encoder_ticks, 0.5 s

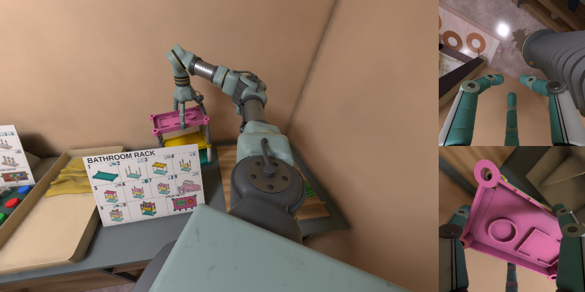R joints 87 76 -72 78 -142 131 87, 434 -589 295, 0 0 -100, 69 73 0, 142, tips 0 -79 147, 71 40 146, -69 39 147. L joints 110 73 -80 136 -114 133 -72, 299 324 361, 0 0 -100, 0 -100 0, 34, tips 0 25 146, 21 -12 147, -21 -13 147. Torso joints 488. Base. Head -67 43. Camera 58 -78 680, 29 -68 -68, -92 -39 0
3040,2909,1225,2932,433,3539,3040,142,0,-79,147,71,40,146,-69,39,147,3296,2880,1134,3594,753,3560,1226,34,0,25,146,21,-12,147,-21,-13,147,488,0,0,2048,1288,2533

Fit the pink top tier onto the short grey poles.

3026,2911,1228,2925,446,3525,3041,129,3,-67,150,46,29,153,-45,29,152,3296,2880,1134,3594,753,3560,1226,34,0,25,147,22,-12,147,-22,-12,147,488,0,0,2048,1288,2533
